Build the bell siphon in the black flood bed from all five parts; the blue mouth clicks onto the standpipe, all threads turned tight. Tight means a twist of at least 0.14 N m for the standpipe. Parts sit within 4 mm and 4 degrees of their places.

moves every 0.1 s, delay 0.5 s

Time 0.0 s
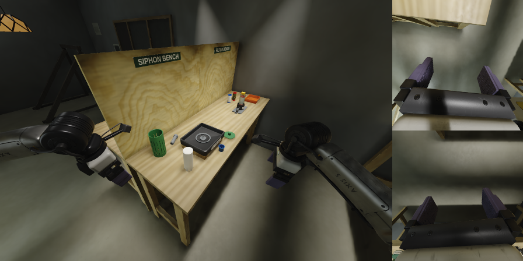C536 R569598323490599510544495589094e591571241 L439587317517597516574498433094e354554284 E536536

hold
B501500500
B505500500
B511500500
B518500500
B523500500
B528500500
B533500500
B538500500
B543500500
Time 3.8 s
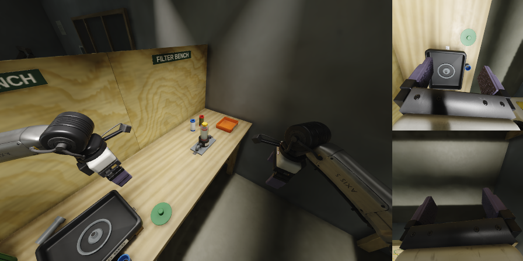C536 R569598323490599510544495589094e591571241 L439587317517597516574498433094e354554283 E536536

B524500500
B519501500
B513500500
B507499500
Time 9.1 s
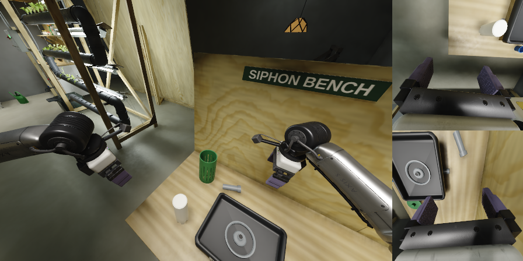C536 R568598323490599510544495590094e591571241 L438587317517597516575498434094e354554283 E536536

E446546
hold
hold
hold
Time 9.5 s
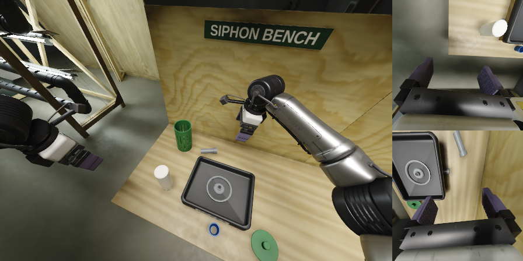C551 R538593342487599507516495599094e584567270 L415582298511597521591498458094e345549241 E519551

hold
hold
hold
R494510501500498502460
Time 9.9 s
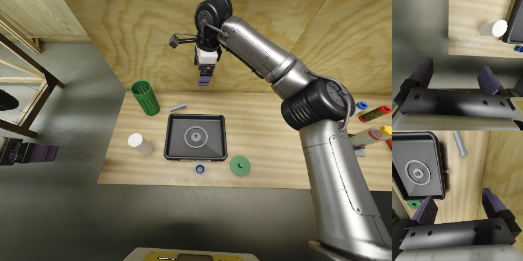C565 R504589353486599503486495599094e569563298 L400578275505597523599498487094e349545199 E502565

R488522502501495504460
R480535503501494505460
R475543504501495505500
R473548504501495505500
R473548504502494506460
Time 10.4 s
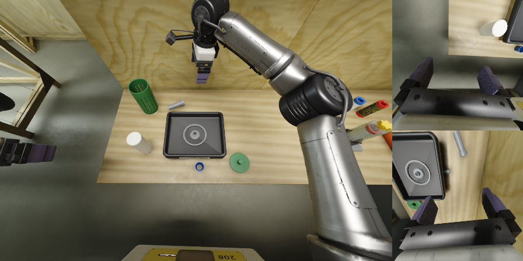C566 R502589353485599503485495599094e568563299 L400578274505597523599498488094e350545198 E502566

R474548504502494506465
R475548504501495505500
R474548504501495505500
R475546504502495505500
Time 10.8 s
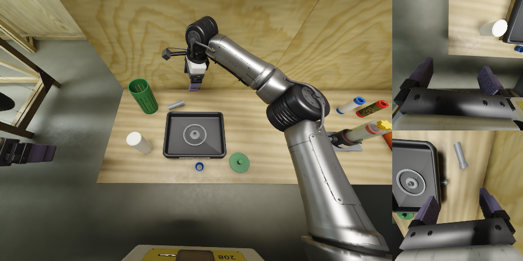C566 R493605355478598502477493597080e564571299 L400578274504597523599498488094e350545198 E502566

R481538502502495505500
R487528500501495505500
R494515500501497503500
R499505501501499501500
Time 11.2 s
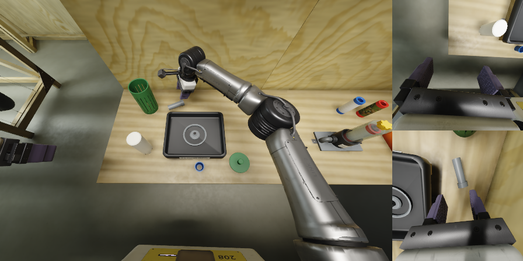C566 R482626357470595501470489595044e555582298 L400578274504597523599498488094e350545198 E502566

hold
hold
hold
hold
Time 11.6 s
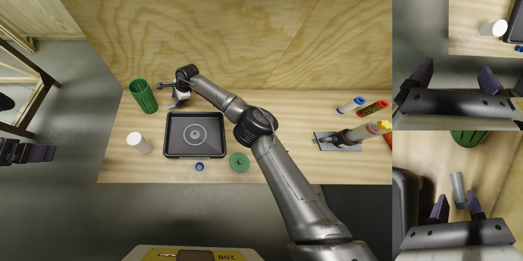C566 R475641357463593501464485592040e545591295 L400578274504597523599498488094e350545198 E502566

R496508501500499500500
R493516502500499501497
R492518500
R494515500
R495514500
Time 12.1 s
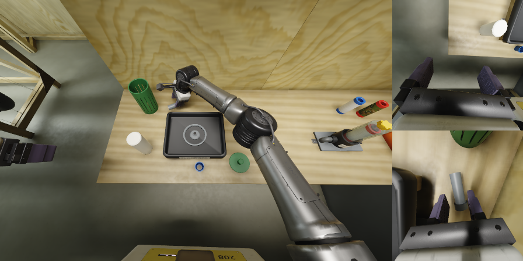C566 R475641357463593501464484592040e545591295 L400578274504597523599498488094e350545198 E502566

R495512501
R497507500
hold
hold
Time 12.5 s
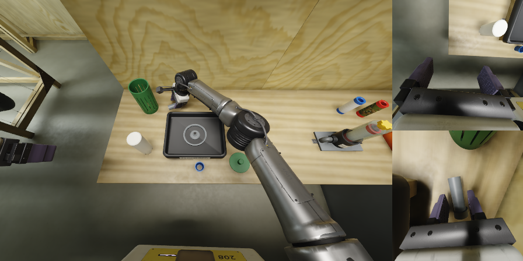C566 R472647358462593501463484591037e540593294 L400578274504597523599498488094e350545198 E502566

R500500500500500500482
hold
hold
hold
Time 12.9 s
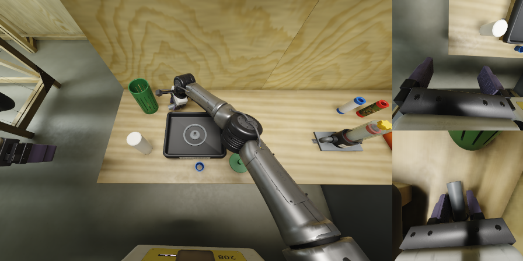C566 R471651358462593501463484591037e535594292 L400578274504597523599498488094e350545198 E502566

hold
hold
hold
hold
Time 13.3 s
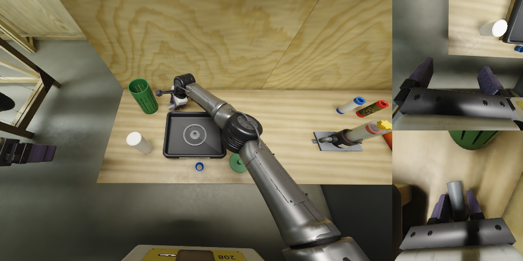C566 R471651358462593501463484591037e535594292 L400578274504597523599498488094e350545198 E502566

R500498500
R501489500500500500490
R505479501
R523477505
R543482507499500500500
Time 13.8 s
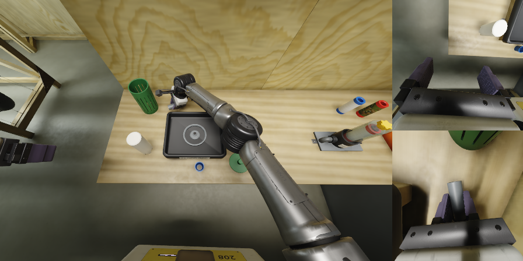C566 R471651358462593501463484591026e535594292 L400578274504597523599498488094e350545198 E502566

R556490507497500499500
R557496507496500498500
R555499507495500498500
R555501507495500498500
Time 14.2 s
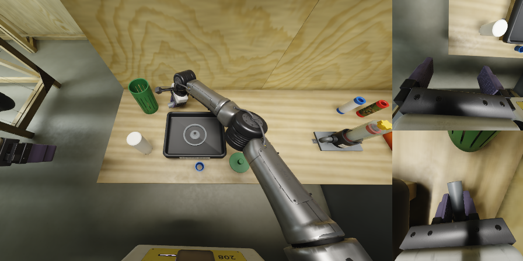C566 R472646358462593501463484591026e538593293 L400578274504597523599498488094e350545198 E502566

R556502508495501498500
R554503507495501498500
R542506505495501498500
R526509503495501498500
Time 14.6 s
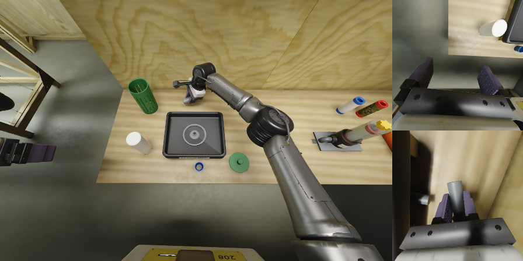C566 R495642361464593497463488592026e557592296 L400578274505597523599498488094e350545198 E502566

R511507501
R502503500
hold
hold
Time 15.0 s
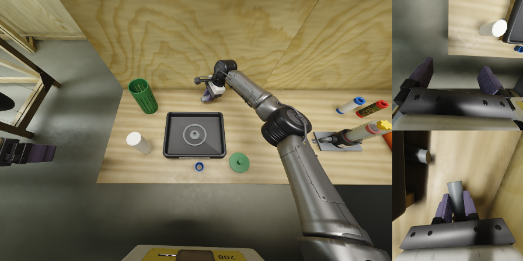C566 R518643364466594491464496593026e569591295 L400578274505597523599498488094e350545198 E502566

R500507501
R500513501500499500500
R500515500
R500513499
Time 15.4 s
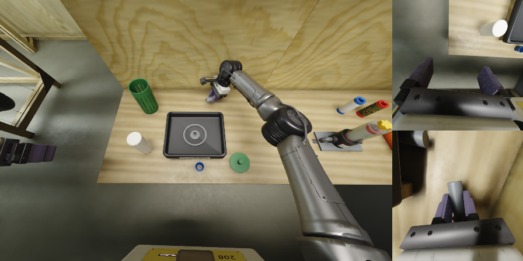C566 R523645364468594488464500593026e569591295 L400578274504597523599498488094e350545198 E502566

R500508500
R500503500
hold
hold
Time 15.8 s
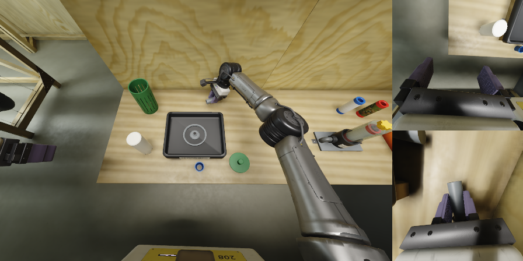C566 R523649365468594487463500593026e567592295 L400578274504597523599498488094e350545198 E502566

R500500500500500500518
hold
hold
hold
hold
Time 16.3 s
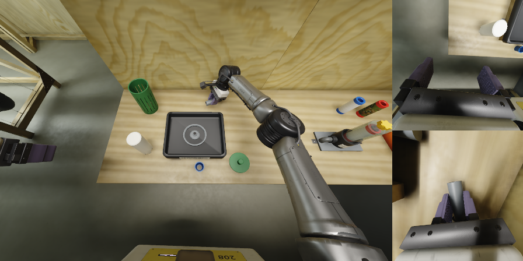C566 R523652364468594487463500593026e566594295 L400578274505597523599498488094e350545198 E502566

hold
R501499500
R502493500
R502486501500500499508
R498485500503500493500
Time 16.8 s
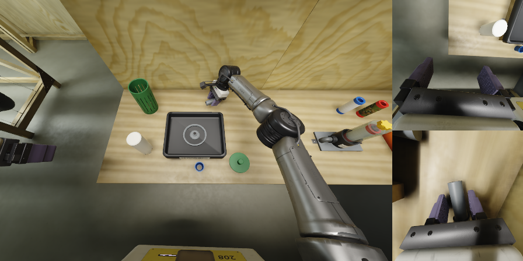C566 R523652364468594487463500593044e566594295 L400578274504597523599498488094e350545198 E502566

R493487498506500486500
R490488496507500484500
R489489496507500483500
R490489496506500483500
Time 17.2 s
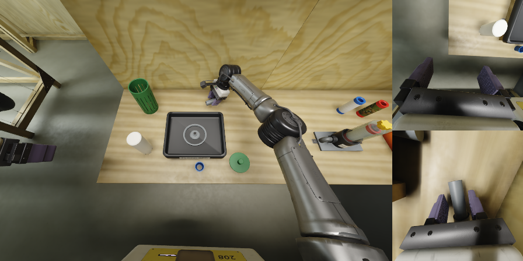C566 R524650364468594487463500593044e567593295 L400578274504597523599498488094e350545198 E502566

R489489495506500483500
R488490495507500483500
R488490495507500483500e482493503
R488490496507500483500
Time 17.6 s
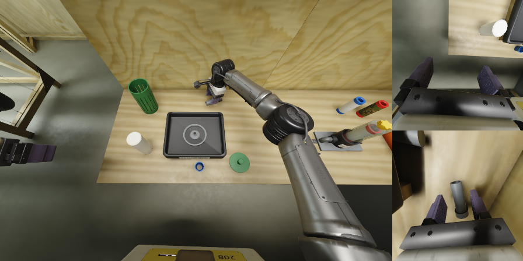C566 R521644363487599495463499593052e569589296 L400578274504597523599498488094e350545198 E502566

R489493496507500483500
R497501499506500483500
R505509502506500483500
R509511503507500483500
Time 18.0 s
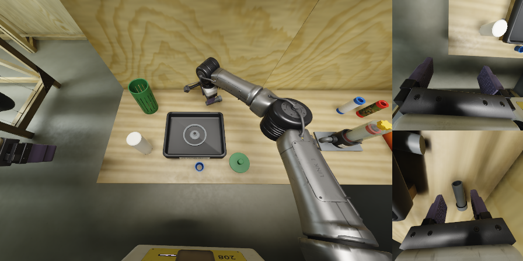C566 R516639362513599505463500593052e564584297 L400578274504597523599498488094e350545198 E502566

R508507503507500484500
R505503502504500490500
hold
hold
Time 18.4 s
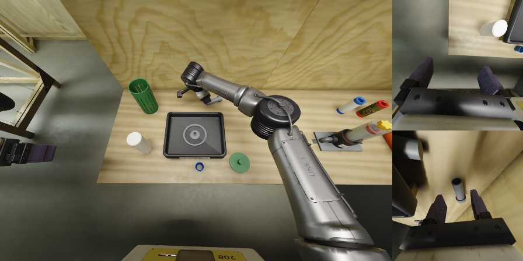C566 R513638361537592515463500593052e555581298 L400578274504597523599498488094e350545198 E502566

hold
R505509502
R510518505499499500496
R512520505
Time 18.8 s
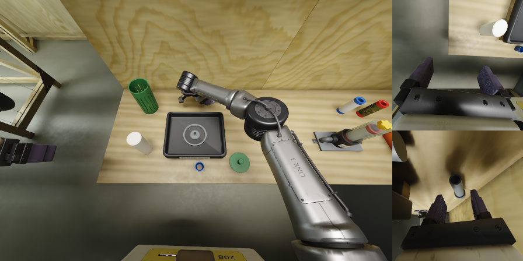C566 R516641362553582521463500593052e549582297 L400578274504597523599498488094e350545198 E502566

R510516504500500500492
R509514504
R507512503
R504507502
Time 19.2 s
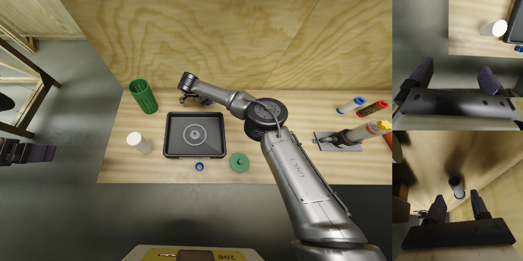C566 R518643362553582521463500593052e549583297 L400578274504597523599498488094e350545198 E502566

hold
R500500500
R500500500500500500476
hold
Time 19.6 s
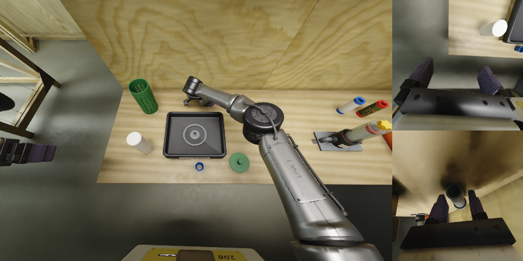C566 R522650364553582521463500593044e549587296 L400578274504597523599498488094e350545198 E502566

hold
hold
hold
hold
R500499500
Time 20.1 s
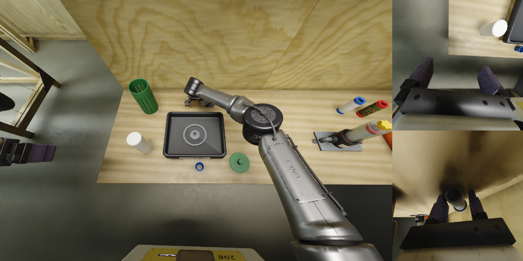C566 R523651365553582521463500593044e549588296 L400578274504597523599498488094e350545198 E502566

R500494500
R500487500500500500490
R500479498
R499473496500500501500
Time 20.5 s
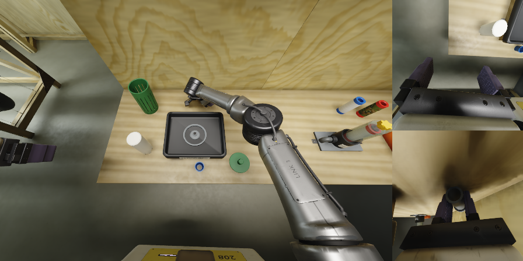C566 R523651365553582521463500593026e549588296 L400578274504597523599498488094e350545198 E502566

R497472493499502507500
R495473490498504514500
R494474488498504518500
R494475487498504518500
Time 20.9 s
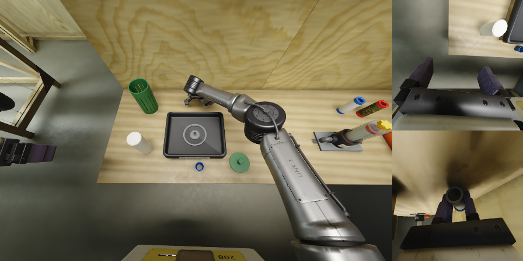C566 R523648364553582521463500593026e550587297 L400578274505597523599498488094e350545198 E502566

R493476486497505518500
R492476485497505519500
R492475484497505519500
R492476483497504518500
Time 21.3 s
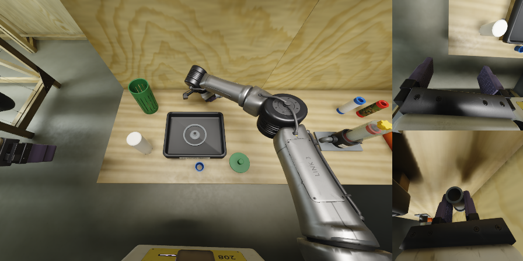C566 R521636361542589518466497594026e559580298 L400578274505597523599498488094e350545198 E502566

R492478481497504518500
R491480479498505518500
R490483477498505518500
R489486476497504518500
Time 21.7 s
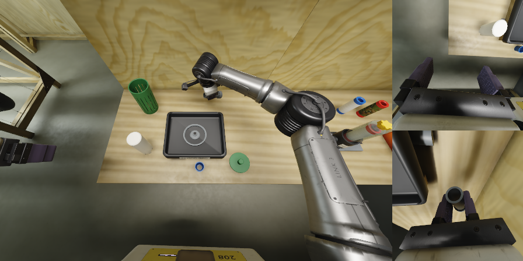C566 R518625355517598513474491596026e572576298 L400578274505597523599498488094e350545198 E502566

R488491474497504519500
R488495472497504519500
R489498471498504518500
R489499471498505518500
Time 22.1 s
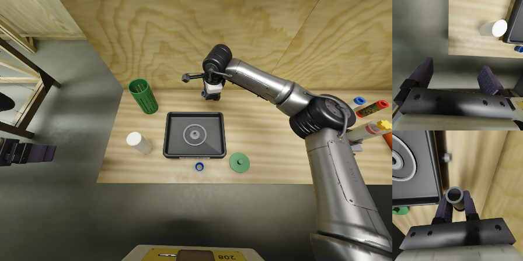C566 R514616346491599510483489598026e583577295 L400578274505597523599498488094e350545198 E502566

R489500472497505518500
R489500472497504518500
R488500472498504518500
R489501472498504518500
